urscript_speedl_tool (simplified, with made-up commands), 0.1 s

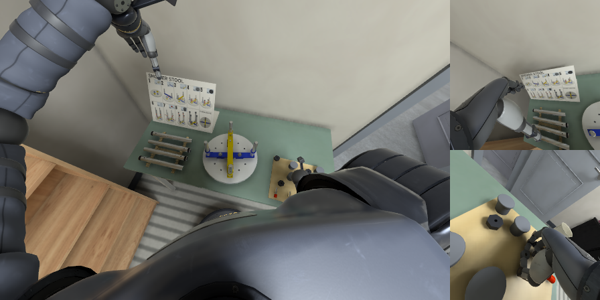R 429 815 193, 1 100 0, 99 -1 -17, 7, tips 17 30 107, 19 62 108, 6 43 65, -10 41 58, -21 40 52. L -211 280 447, 0 100 0, 34 0 -94, 96, tips 15 12 123, 21 -106 124, 4 -106 125, -13 -107 122, -28 -104 102. Base. Head -20 62. Camera 819, 0 88 47, 100 0 0

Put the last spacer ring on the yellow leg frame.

right: speedl(in_tool([0.000, -0.001, -0.016, 0.00, 0.00, 0.00]), a=5)
right: rq_move(255)
right: set_thumb([0.000, 0.000, 0.000])
right: set_index([0.000, 0.000, 0.000])
right: set_middle([0.000, 0.000, 0.000])
right: set_ring([0.000, 0.000, 0.000])
right: set_little([0.000, 0.000, 0.000])
left: speedl(in_tool([0.000, 0.000, 0.000, 0.00, 0.00, 0.00]), a=5)
left: rq_move(0)
left: set_thumb([0.000, 0.000, 0.000])
left: set_index([0.000, 0.000, 0.000])
left: set_middle([0.000, 0.000, 0.000])
left: set_ring([0.000, 0.000, 0.000])
left: set_little([0.000, 0.000, 0.000])
set_base([0.000, 0.000, 0.00])
set_head([0.00, 0.00])
